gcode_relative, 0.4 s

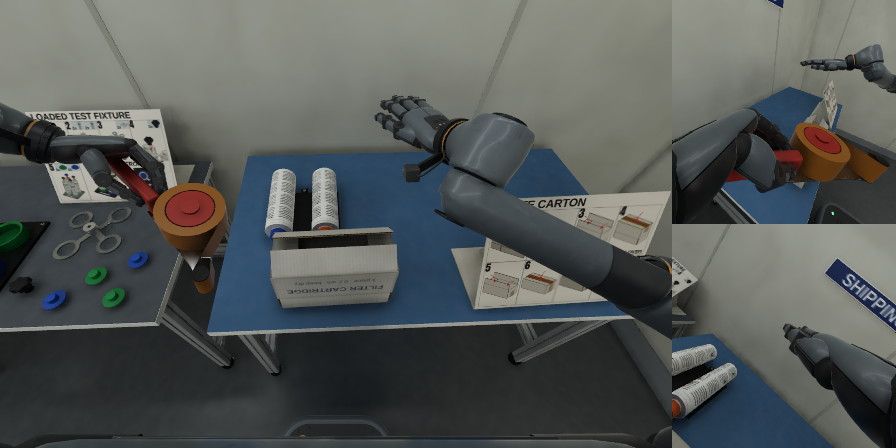R 577 -128 1168, 40 10 -91, 88 23 41, 28, tips 58 103 74, 33 142 96, 6 153 102, -22 144 97. L 471 324 1165, -45 -53 -72, -77 64 1, 16, tips 17 -30 123, 25 -62 125, 6 -62 124, -14 -60 121. Base. Head 0 52. Camera 125 1 1517, 62 0 -78, 0 -100 0

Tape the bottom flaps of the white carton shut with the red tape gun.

T1 G91 G1 X-0.5 Y-0.4 Z-0.1 A0.0 B0.0 C0.0 S27.9
T2 G91 G1 X0.3 Y-0.7 Z0.1 A0.0 B0.0 C0.0 S0.8
M100 (base) -42.9 -2.4 6.6
